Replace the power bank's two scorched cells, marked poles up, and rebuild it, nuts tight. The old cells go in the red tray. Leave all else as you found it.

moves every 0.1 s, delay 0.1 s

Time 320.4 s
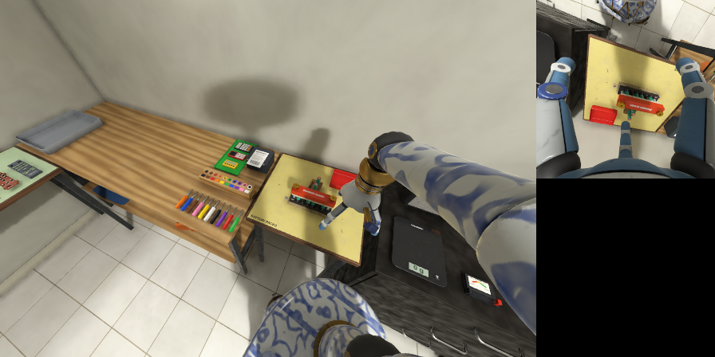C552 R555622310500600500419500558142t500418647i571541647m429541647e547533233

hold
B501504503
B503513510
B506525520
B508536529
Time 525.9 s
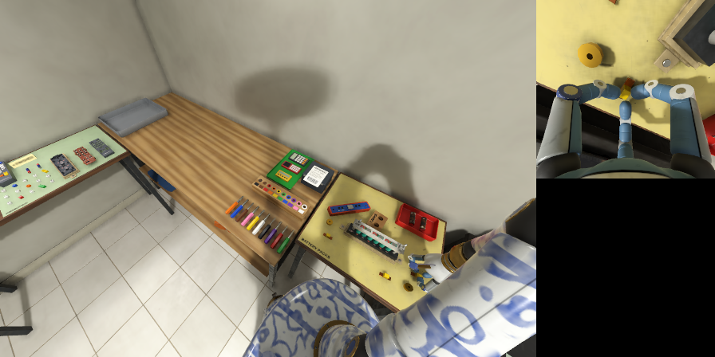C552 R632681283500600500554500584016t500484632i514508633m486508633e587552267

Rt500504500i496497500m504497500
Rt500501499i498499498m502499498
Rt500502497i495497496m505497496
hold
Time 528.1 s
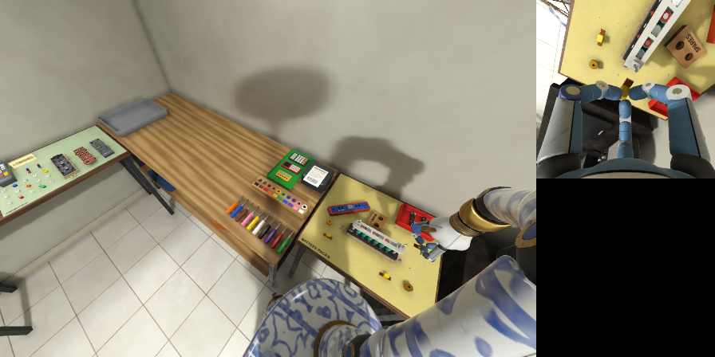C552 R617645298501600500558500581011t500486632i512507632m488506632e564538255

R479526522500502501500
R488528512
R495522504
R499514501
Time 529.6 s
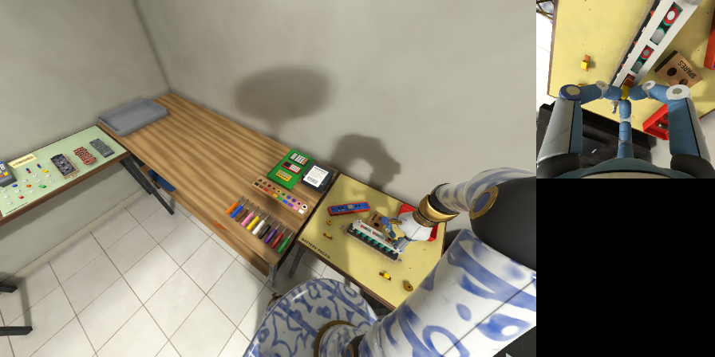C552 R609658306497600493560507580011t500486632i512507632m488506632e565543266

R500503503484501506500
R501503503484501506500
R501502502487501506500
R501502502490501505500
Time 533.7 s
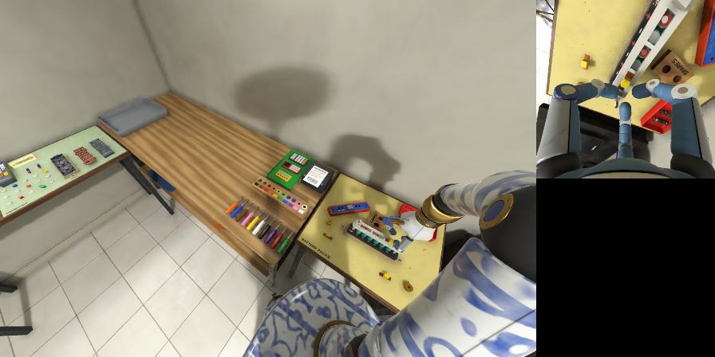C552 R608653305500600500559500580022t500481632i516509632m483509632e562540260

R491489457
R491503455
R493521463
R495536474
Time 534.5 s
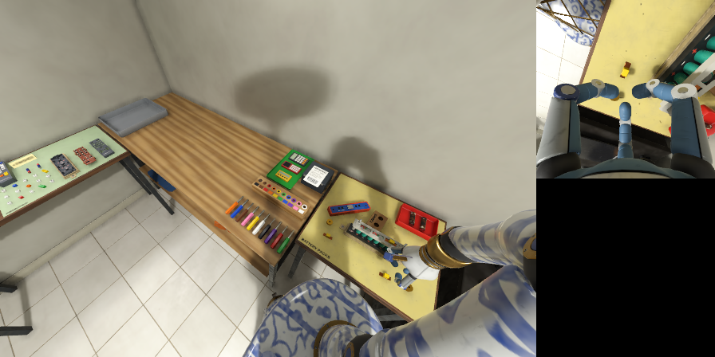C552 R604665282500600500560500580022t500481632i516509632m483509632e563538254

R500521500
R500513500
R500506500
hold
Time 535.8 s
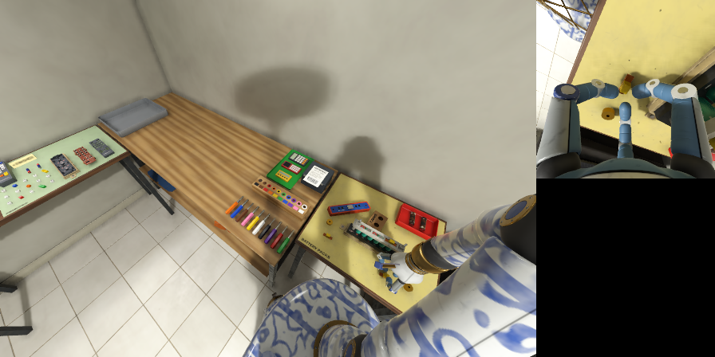C552 R604678282500600500551500586022t500481632i516509632m483509632e572543263

R500506500
hold
hold
hold
Rt500506500i496498500m504498500
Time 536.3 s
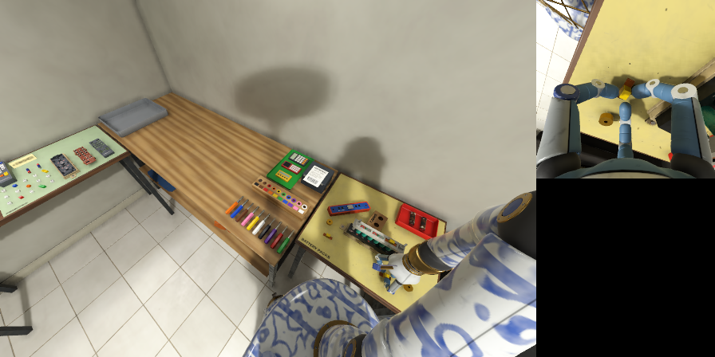C552 R604681282500600500550500586022t500481632i516509632m483509632e574545264

hold
Ri496498500m504498500
Rt500504500i496498500m504498500
Rt500499500i500501500m502499500
Rt500502498i496498497m504498497
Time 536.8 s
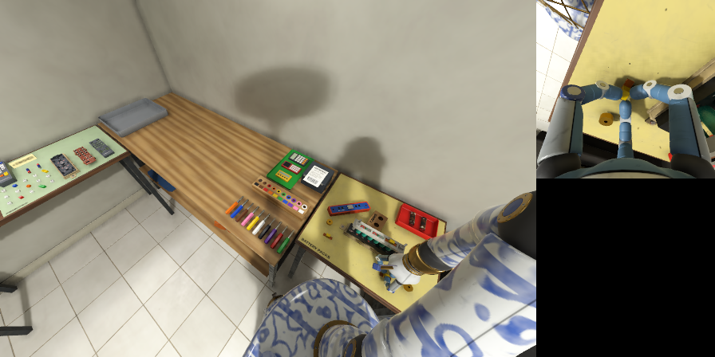C552 R604681282500600500550500586013t500486633i513508633m487507633e574545264

Ri495497496m505497496
Rt500503498
Rm504498498
Rt500504498i495496497m505497497
Ri494496497
R500498500t500505497i493495496m506497496
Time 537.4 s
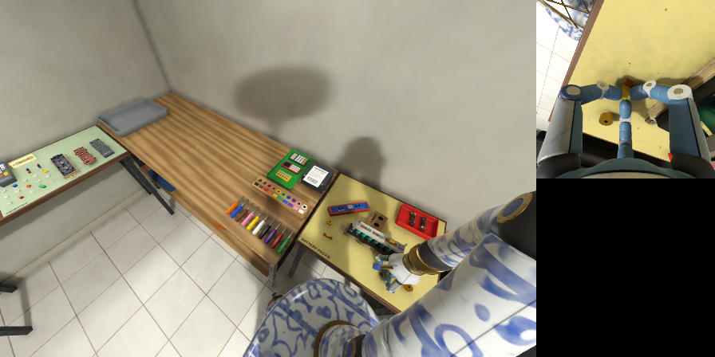C552 R604681282500600500550500586012t500487632i512507632m488507632e574545264

R500495500t500506497i493495495m507496496
R500487500t500506496i492494494m508496495
R500476500500501500500t500507496
R500464501500502500500t500507495i491493493m509495493
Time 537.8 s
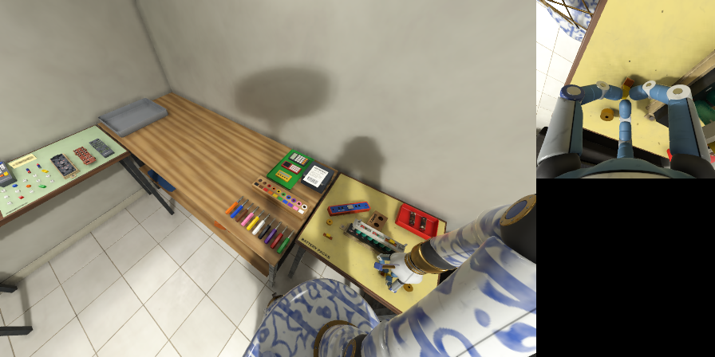C552 R604677282500600500550500586011t500487632i512507632m488506632e572543263

R499454504500503500500
R498453514500503500500t500508495i490492492m511494493
R497459529500504500500
R496473543499504500500
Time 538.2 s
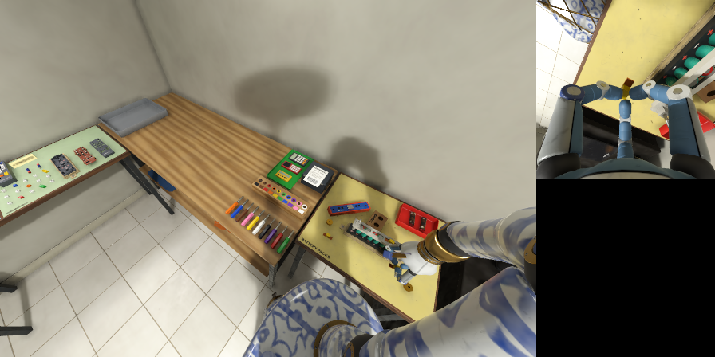C552 R603661285500600501553499585011t500487632i512507632m488506632e561537252

R495487552499504500500t500509494i489492492m511494492
R495498552500503500500
R495505544501503500500e501512531
R497510531501502500500
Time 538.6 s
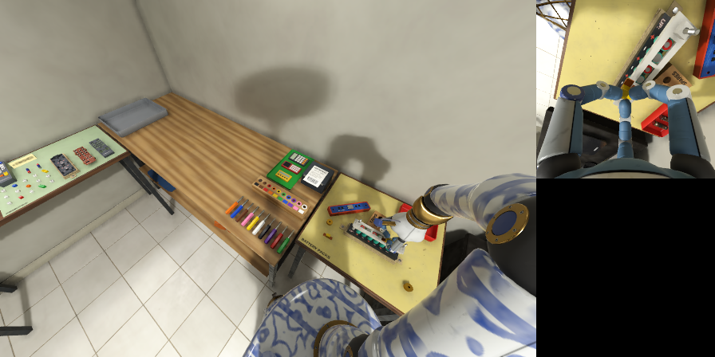C552 R601654306500600499558501581011t500486633i512507633m488506633e560538258

R498512516
R500509505
R500504500
hold
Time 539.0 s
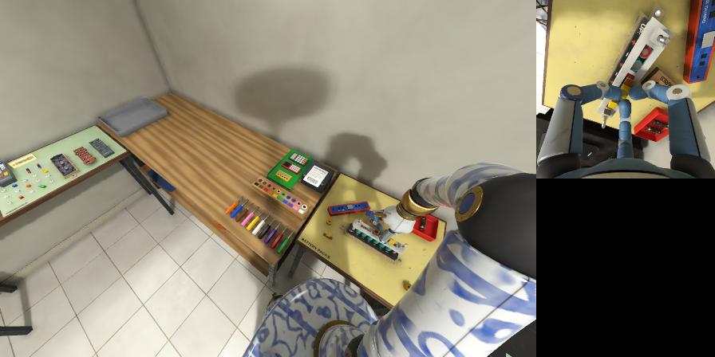C552 R600658313500600500559500581011t500486633i512507633m488506633e560542266

hold
hold
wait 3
R501500501497501501500i490491491
R501501501493501503500
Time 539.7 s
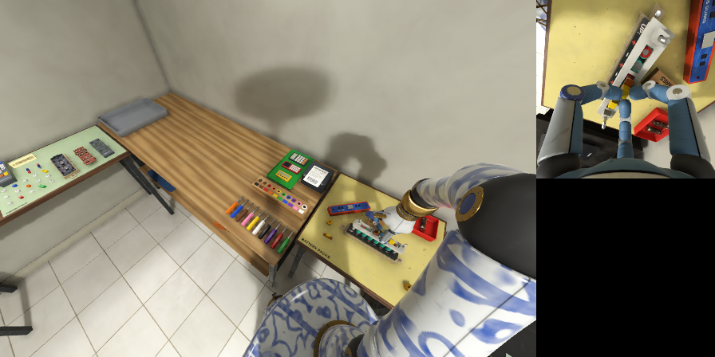C552 R600658312500600500559500580011t500486633i512507633m488506633e560542266

R501502502489501505500
R501502502486501506500
R501502503484501507500
R501502503484501507500
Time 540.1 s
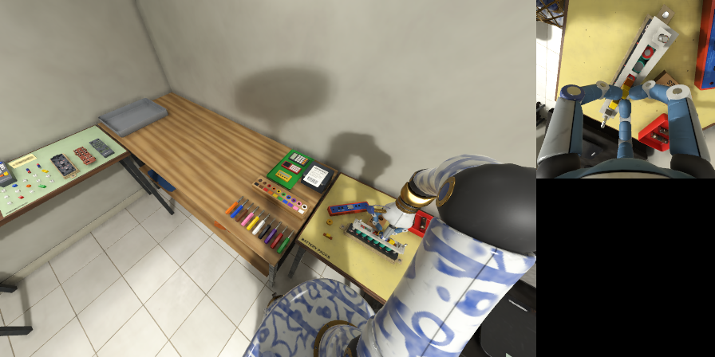C552 R600658313493598483560518578011t500486633i512507633m488506633e562546273

R501502502487501506500
R500502501490501505500
R500502501492500503500
R500502501494500502500
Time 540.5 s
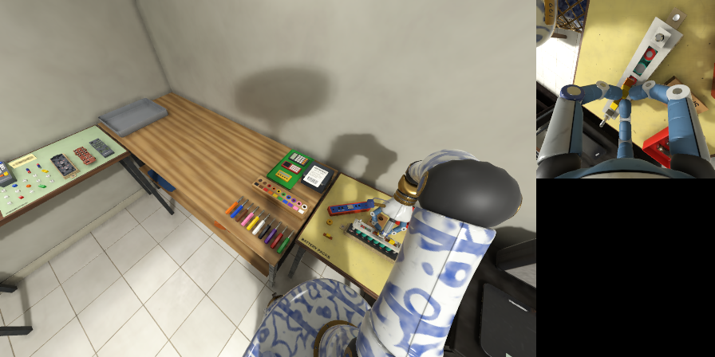C552 R600659313485593466559536572011t500486633i512507633m488506633e566554283

R500503501
R500503500499500501500
R499503500
R499502501
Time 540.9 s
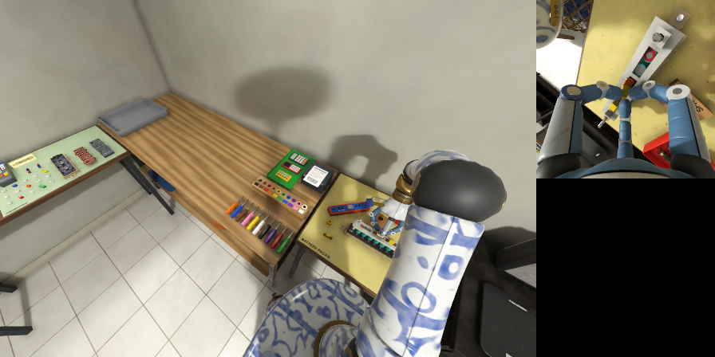C552 R600660313483591462558541571011t500486633i512507633m488506633e567557286

R498501502
R498500502501500501500
R500501500504500505500
R501501499507500508500
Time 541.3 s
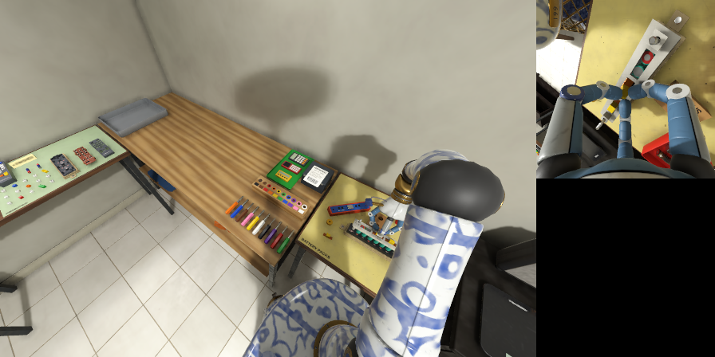C552 R599661314483591462558541571011t500486633i513505633m488506633e567557286

R502501500506500505500t500508494i492494494m509495493
R502500502505500499500t500507495i493495495m508496494
R501500501508500494500
R500499498512500491500i493496495m507495494
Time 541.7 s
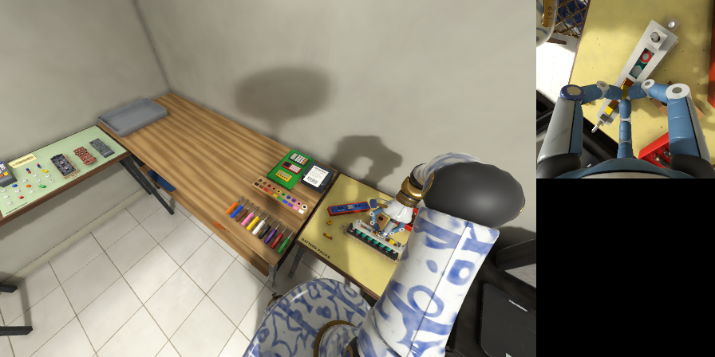C552 R600661314479593470556536575011t500486633i513505632m488507633e570556284

R498499497514500489500
R498499497515500489500
R498500497514500490500
R498500497513500490500
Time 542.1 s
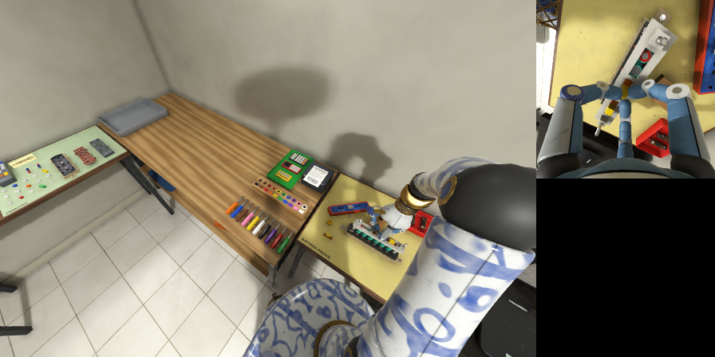C552 R600661314493599491559512580011t500486633i513505632m488506633e565547274

R499500497508500494500
R499500498
hold
Ri493497496
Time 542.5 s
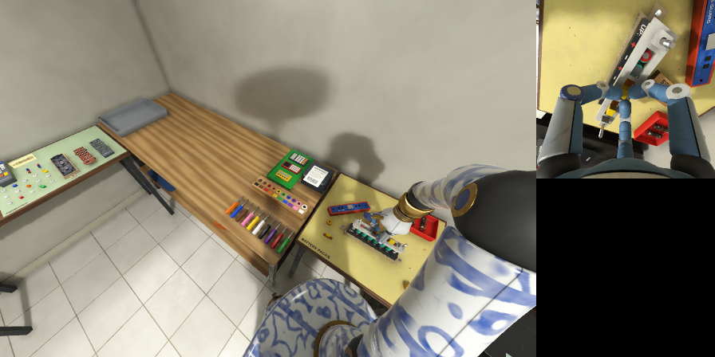C552 R600662313500600500560500580011t500486633i513505632m488507633e561543268

hold
hold
Rt500503498i496498498m504497497
R500501500t500499500i500499500m501500500
Ri501500500m499500500
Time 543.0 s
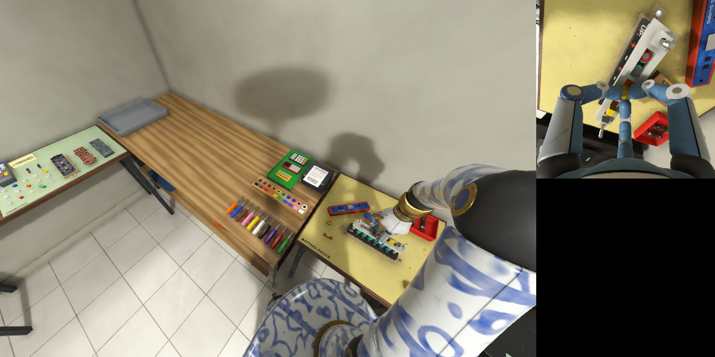C552 R600662313500600500560500580012t500486633i513505632m488507633e561543268

Rt500498500i502501500m498501500
Rt500497500i502502500m497502500
R500499500t500497500i503502500m497502500
R500492500t500497500i503503500m497502500
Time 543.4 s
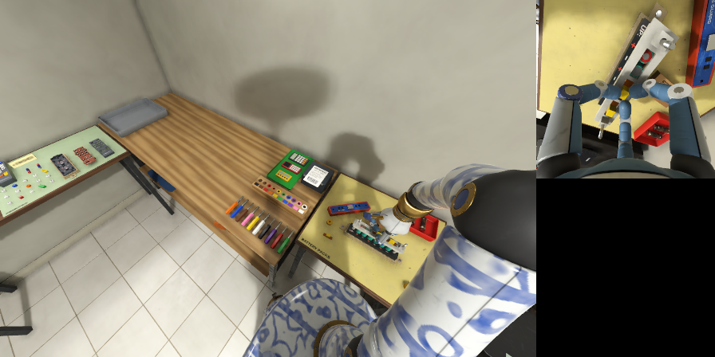C552 R600662313500600500560500580016t500484633i515506632m486508633e562543268

R499485500i502503500
R493479501
R483477502t500499500
R468484504
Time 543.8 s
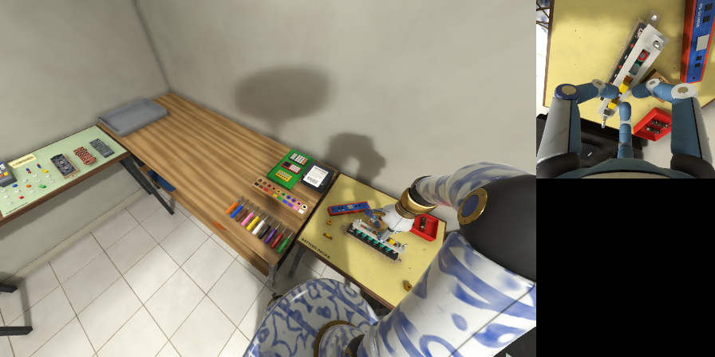C552 R598655313500600500560500580022t500482633i517509633m483509633e560541265

R455494507
R449499508
R448501508
R450508507
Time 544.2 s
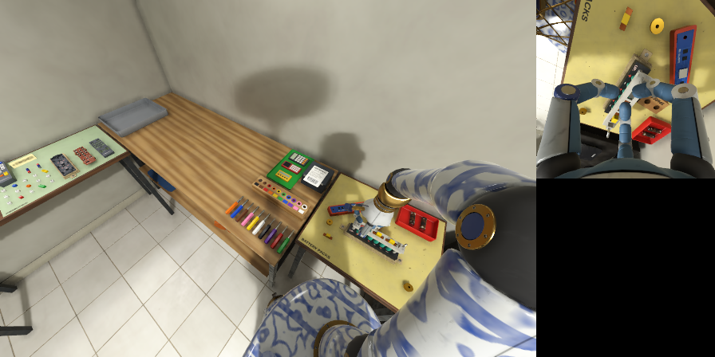C552 R582652315500600500560500580022t500481633i517509633m483509633e553538259

R453517507
R463530505
R474539503
R487540502
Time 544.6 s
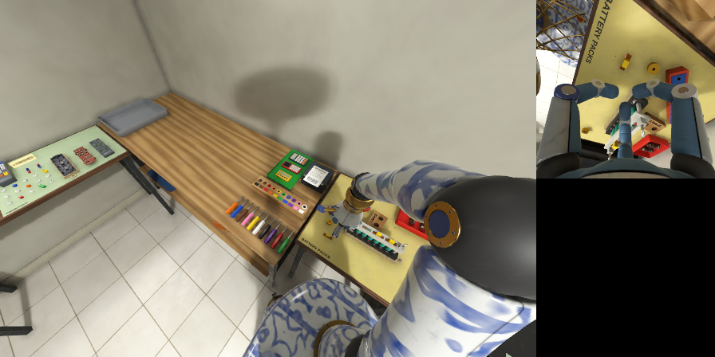C552 R563659318501600500560500580022t500481633i517509633m483509633e548539263

R496535501
R500524500
R500514500
R500506500
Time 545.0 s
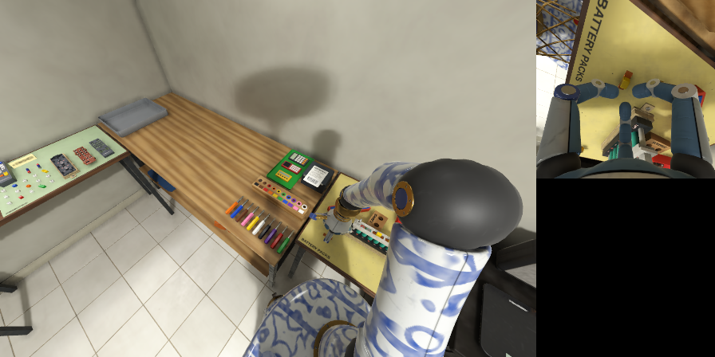C552 R559674318500600499560501580022t500481633i517509633m483509633e548545273

hold
hold
hold
hold
R500506499500499500500
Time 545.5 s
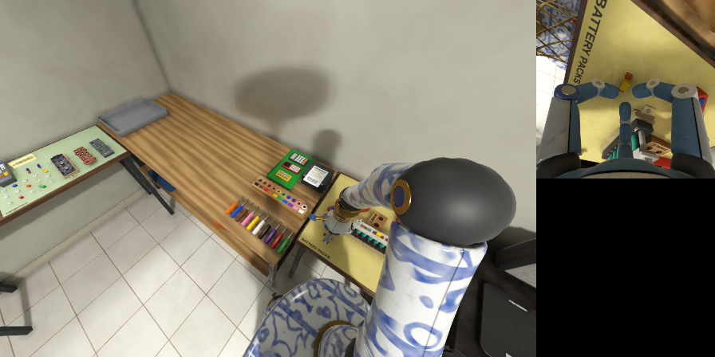C552 R559675319500600500560500580022t500481633i517509633m483509633e548545275

R500511499500497500500
R500513499
R500510500
R500506500
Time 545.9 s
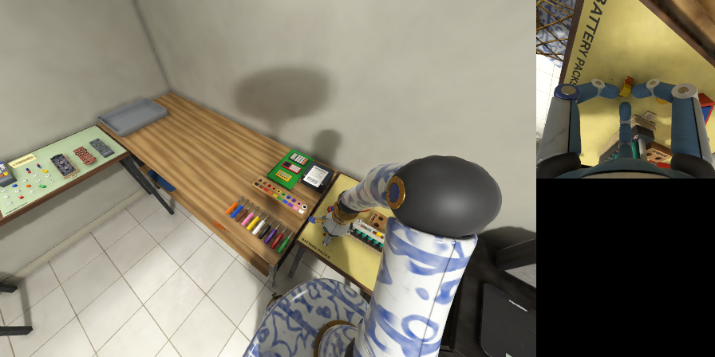C552 R559680318500600500558500582022t500481633i517509633m483509633e549547277

hold
hold
hold
Rt500505500i495498500m505498500
hold
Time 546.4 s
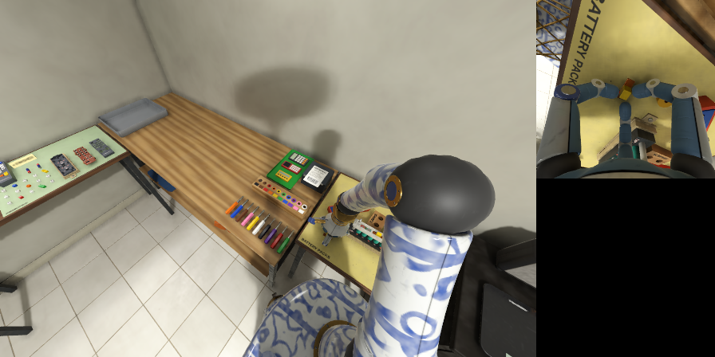C552 R559681318500600500558500582022t500481633i517509633m483509633e549548279

Rt500505500m505498500
Rt500504500i496497500m505497500
Rt500502500i499500500m500500499
Rt500502498i495497497m505497497
Rt500502497i495497496m505497496
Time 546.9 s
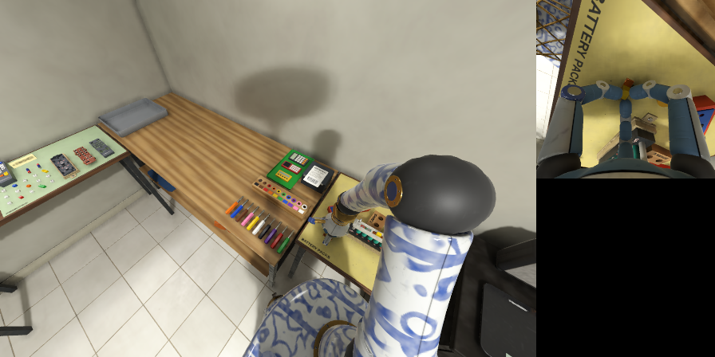C552 R559681318500600500558500582012t500486632i512507633m488507633e549548278

Rt500503497i494496496m506496496
Rm506497497
Rt500504498
Rt500505498i493496496m507496496
R500499500
R500495500t500506497i492495495m508496495
R500488500t500506496i491495494m509495494
R500479499t500507495i490494493m510495493
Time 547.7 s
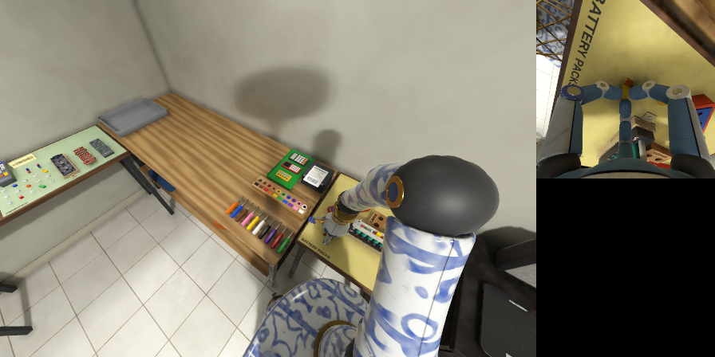C552 R559679318500600500558500582011t500486633i512507633m488506633e549547278

R500468500
R500458500500501500500t500508495i489493492m511494492
R502452500
R504450500t500509494i488493491m513493491
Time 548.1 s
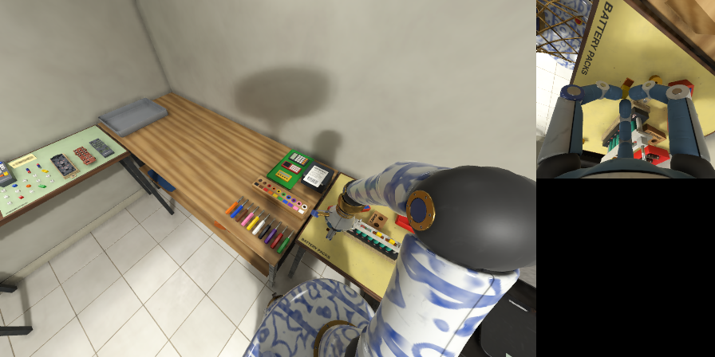C552 R559665318500600500558500581011t500486633i512507633m488506633e548542268

R514454500
R527461500500501500500
R540473500
R547486501499502500500
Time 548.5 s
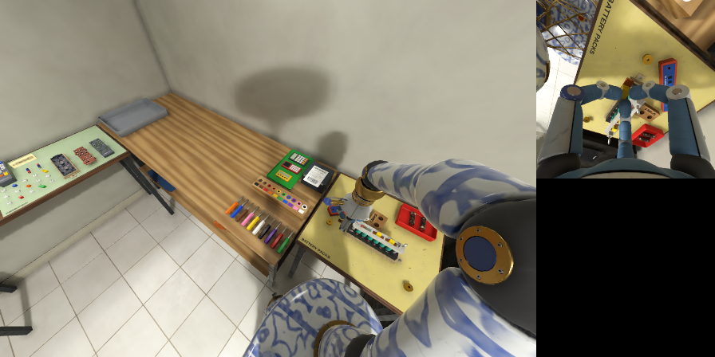C552 R567647319500600501559499581011t500486633i512507633m488506633e549536255

R549500502e509506516
R547513501
R537523500500500499500
R523528500
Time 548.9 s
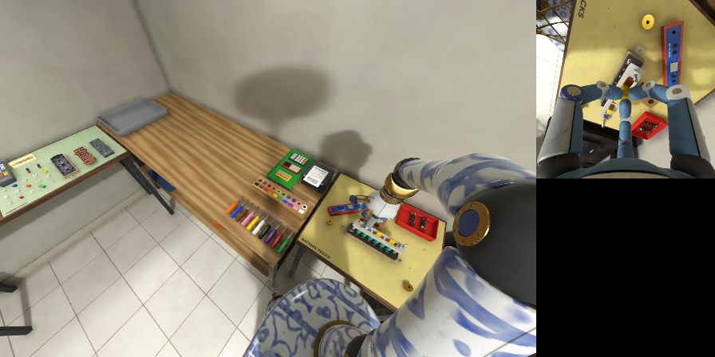C552 R587648319499600500560501580011t500486633i512507633m488506633e553538260

R511526500
R504518500
R501510500
hold
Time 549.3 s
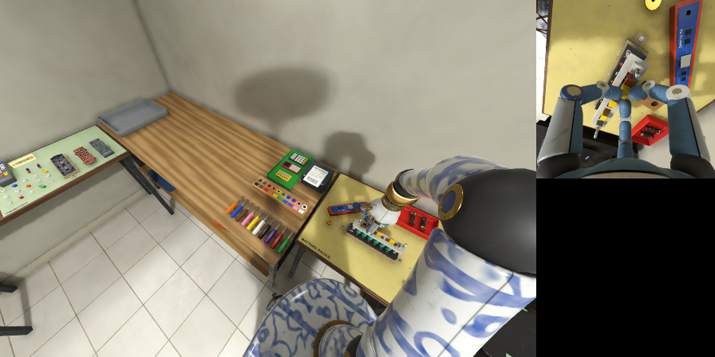C552 R591657319500600500560500580011t500486633i512507633m488506633e557542267

hold
hold
hold
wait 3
R500500500497500501500
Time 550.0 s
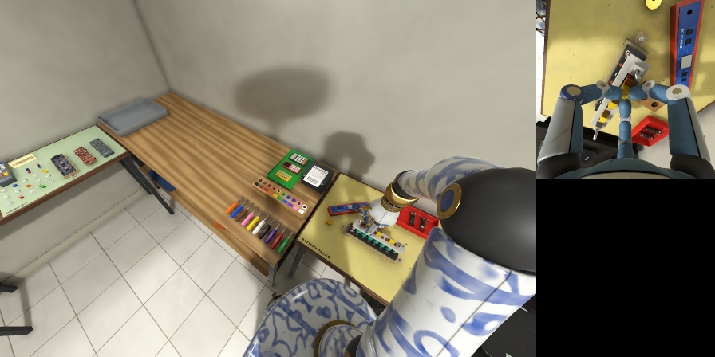C552 R591658319500600500560500580011t500486633i512507633m488506633e557542268

R500500501493500503500
R501501502489501505500
R502502503486501506500
R502503503484501507500
